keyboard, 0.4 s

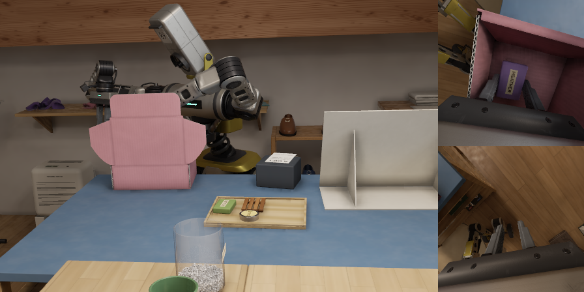R -460 397 2020, -10 99 -13, -80 -1 60, 30. L -185 513 1716, 18 98 -1, -8 0 -100, 49. Base. Camera 537, -1 24 97, 100 4 0

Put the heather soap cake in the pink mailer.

L> d1 f3 w1 x14
